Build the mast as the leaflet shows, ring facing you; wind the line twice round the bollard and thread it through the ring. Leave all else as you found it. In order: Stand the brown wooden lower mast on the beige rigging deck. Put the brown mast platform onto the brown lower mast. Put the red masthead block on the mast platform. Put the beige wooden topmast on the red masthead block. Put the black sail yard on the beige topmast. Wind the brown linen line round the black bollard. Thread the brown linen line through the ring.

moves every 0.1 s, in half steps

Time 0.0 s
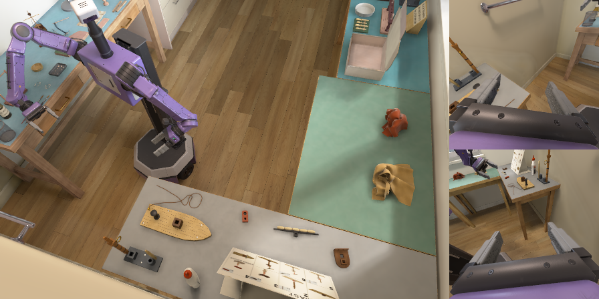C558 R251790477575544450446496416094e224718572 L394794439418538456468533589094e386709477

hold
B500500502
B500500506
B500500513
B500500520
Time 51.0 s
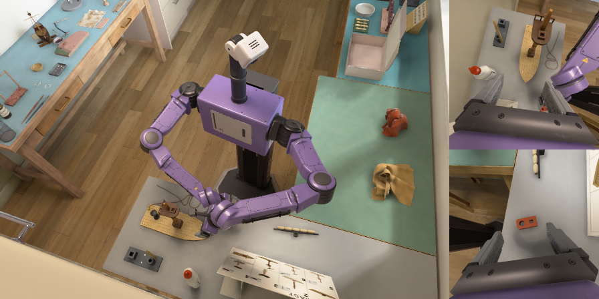C558 R495830370557582500499501400090e407751420 L461773338452587514529500596082e567732356

hold
hold
R500500500500500500500
R500500500
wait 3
R500500500
R504504501
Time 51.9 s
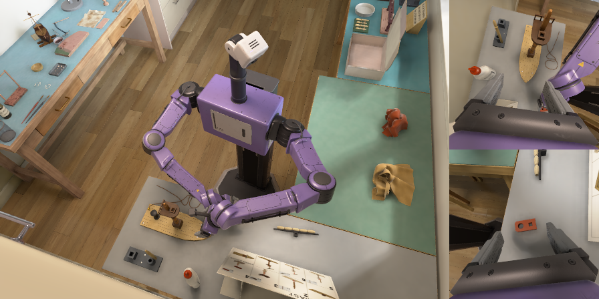C558 R497831369557582501502500400090e408752420 L461773338452587514529500596082e567732356

R508512500
R514520502
R520530501
R525536500500500500487
R527538501
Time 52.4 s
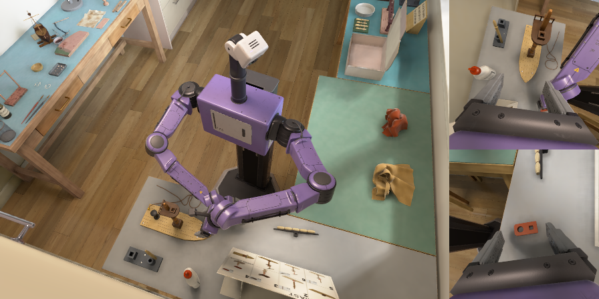C558 R500836369557582501502500400076e411755418 L461773338452587514529500596082e567732356

R525536500
R518528501
R512520501
R508510500
R504506501
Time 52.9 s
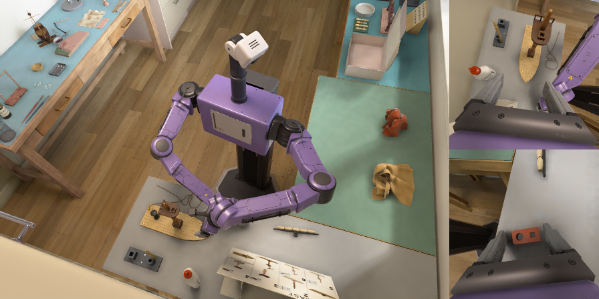C558 R504842369557582502502501400077e415760417 L461773338452587514529500596082e567732356

R502502501
L500500500
hold
R500500500500500500462
hold
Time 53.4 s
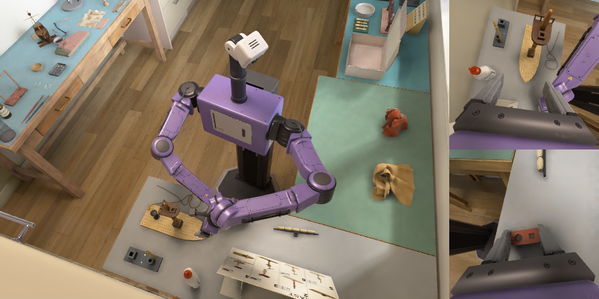C558 R504843369557582502502500400054e415760417 L461773338452587514529500596082e567732356

hold
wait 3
R500496500
R500492500
R498476499500502500500
R496462501500504500500
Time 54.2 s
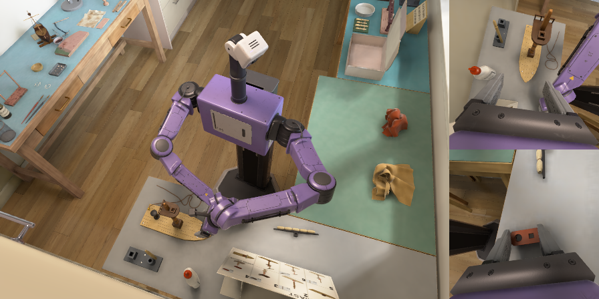C558 R504840369557582501501500400054e415759417 L461773338452587514529500596082e567732356

R485442500500510500500
R475428500500520500500e463436513
R455416496500534500500e453416523
R439410496500546500500e443402537
R421410496500558500500e441388551
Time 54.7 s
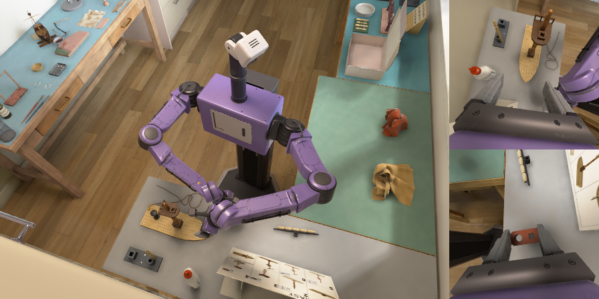C558 R495823368556582488478500402054e406744421 L461773338452587514529500596082e567731355

R412410497501564498500e453376560
R405410498501568498500e468370568
R404410497502570501500
R404410497502570501500
R404410497502570501500
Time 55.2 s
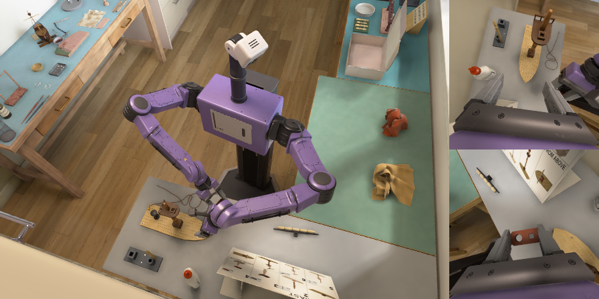C558 R474803368543582461432501427054e399715436 L461773338452587514529500596082e567732356

R402410497500570500500
R399410498499572502500
R397410498499572502500
R397410500501572502500e523432585
R397410500502572501500e522446580
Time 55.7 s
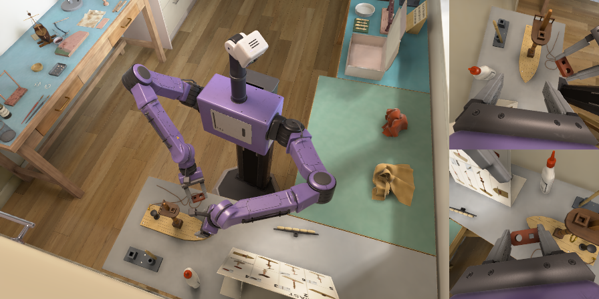C558 R452783368517582445404501472054e403695456 L461773338452587514529500596082e567731355

R397412500502570501500e526454575
R399416498499568502500e523466562
R405424498499564502500e507482545
R419440493501554502500e492498521
R433460486502542501500e487508501
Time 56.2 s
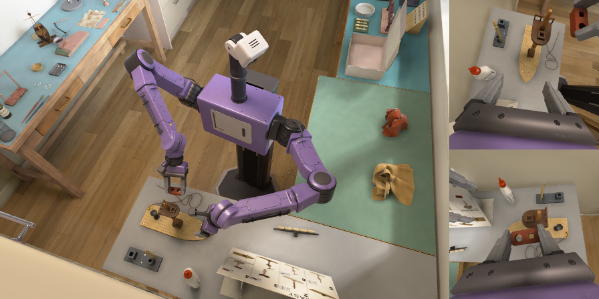C558 R432766368490582443402501519054e405689469 L461773338452587514529500596082e567731356

R454484479502528501500e493508488
R471500478500516500500
R488506484
R494504490499502502500
hold
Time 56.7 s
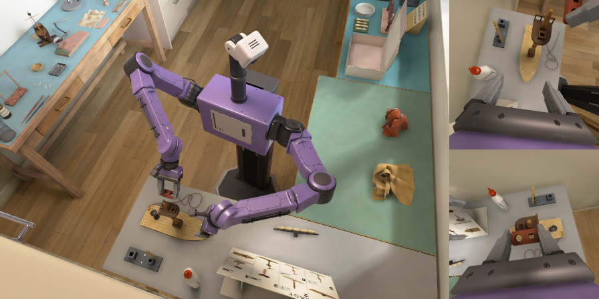C558 R427766364484582445404500528054e404690467 L461773338452587514529500596082e567732356

hold
hold
hold
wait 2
R502500499
hold
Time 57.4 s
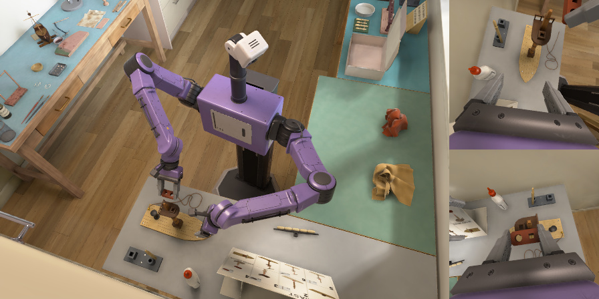C558 R427766364484582445404500528054e404690466 L461773338452587514529500596082e567732356

hold
hold
R499500496
R497500489
R494500478
R492502467
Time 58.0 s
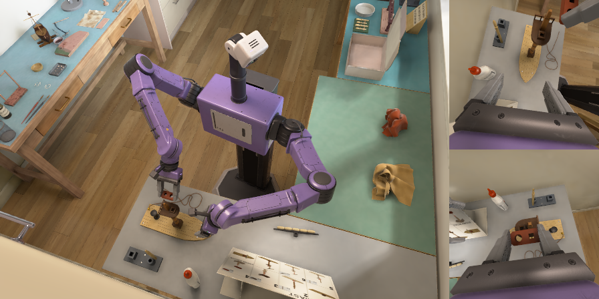C558 R427766362484582445404500528054e405691464 L461773338452587514529500596082e567732356

R491506463499500502500
R491510464
R494514476
R495516486
R499518496
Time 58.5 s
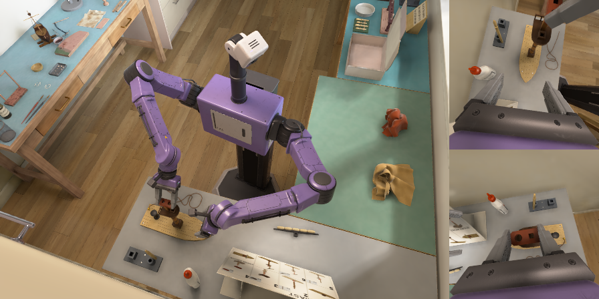C558 R425768356483582445404499528054e405693458 L461773338452587514529500596082e567732356

R500516500
R500512500
R500508500
hold
hold
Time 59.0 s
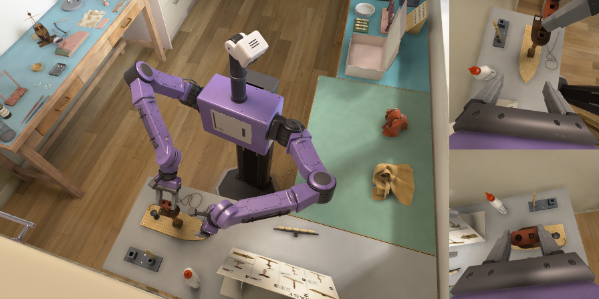C558 R425771355483581445404499528054e405693457 L461773338452587514529500596082e567732356

hold
R498506501
R498510501
R499516502
R500520500
R500520500
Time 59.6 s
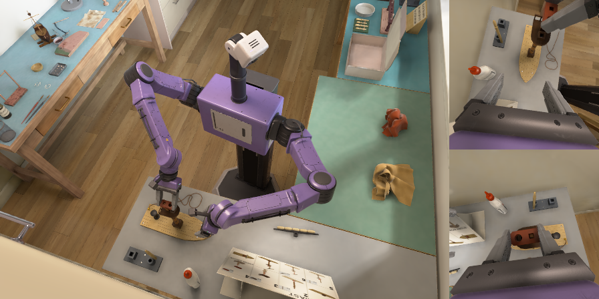C558 R425772355483581444404499528054e405693457 L461773338452587514529500596082e567732356

R500520500
R500516500
R500512500
hold
hold
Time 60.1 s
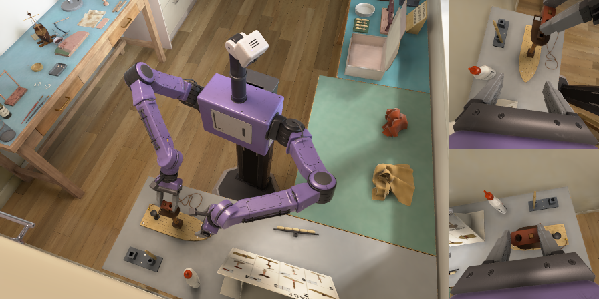C558 R425774355483581444404499528054e405693456 L461773338452587514529500596082e567732356

hold
R498508499
R498504499
R498502499
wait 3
R499502502500502500522
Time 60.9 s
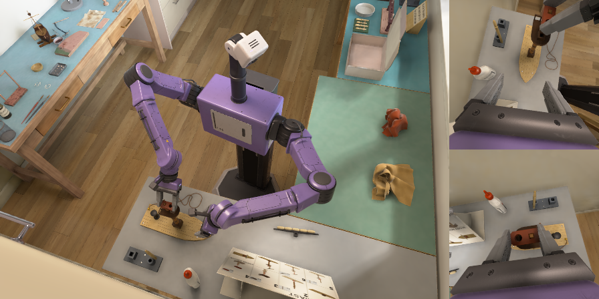C558 R425774355483581445404499528054e405694456 L461773338452587514529500596082e567732356

hold
hold
hold
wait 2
R502498501
R501492504
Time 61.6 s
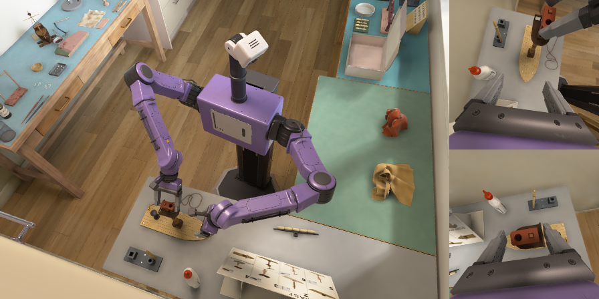C558 R425774355482582445404499529076e405693456 L461773338452587514529500596082e567732356

R504486509
R506474518
R508464525
R508454531
R510454534
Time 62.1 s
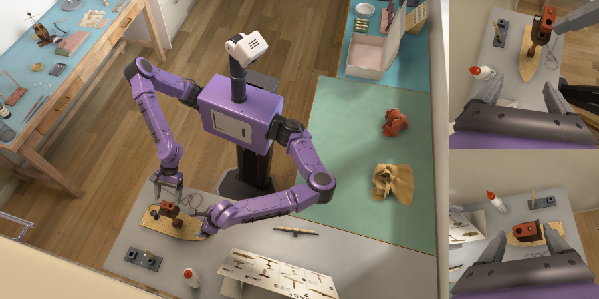C558 R426767360482581445404499529076e405691461 L461773338452587514529500596082e567732356

R509456529
R508466523e503488530
R504478516e503492519
R502488509e503494511
hold
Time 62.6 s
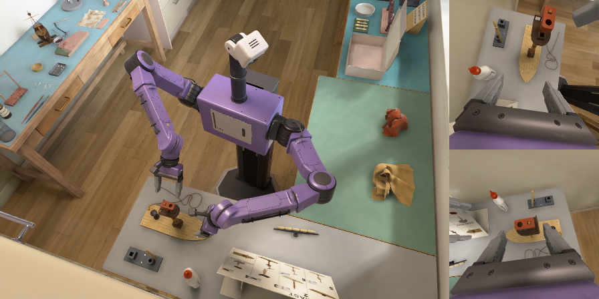C558 R428761364482581445404499529076e405689468 L461773338452587514529500596082e567731355

hold
hold
R497500495500500500467
R494500490
R484504475502500499500
R472508457504500499500
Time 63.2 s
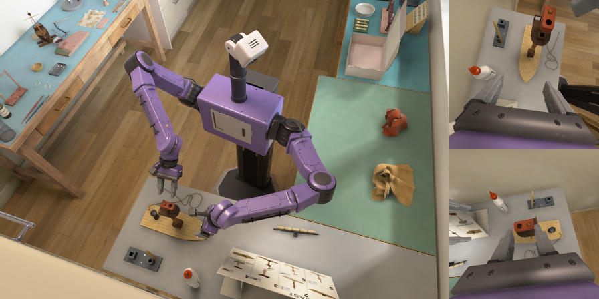C558 R426761363483582445404499529043e405690466 L461773338452587514529500596082e567731355

R457516435507500498500
R447526420507500498500
R443542410507500496500
R441556410507500496500
R444572415507500498500
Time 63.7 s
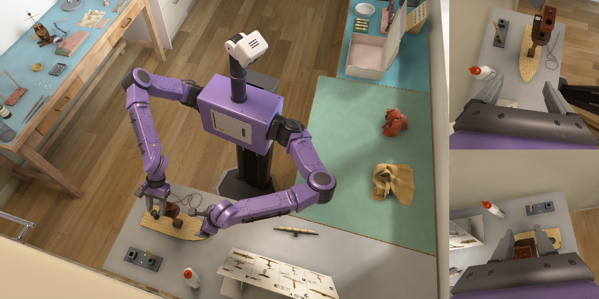C558 R415768346485585450404500529043e402698451 L461773338452587514529500596082e567731355

R447582420507500498500
R451590427
R456590432504502499500
R464578447502500499500
R473562460502500499500
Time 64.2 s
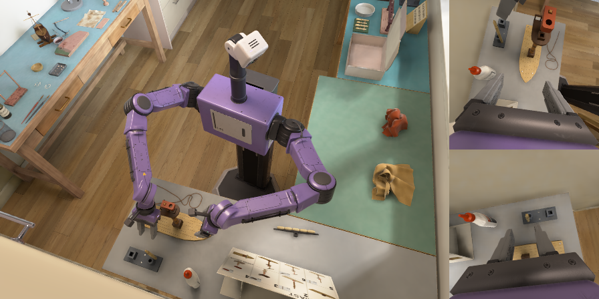C558 R405787330486588455404500530043e402714435 L461773338452587514529500596082e567731356

R484540475
R491522485
hold
hold
hold
R501502498500502500500
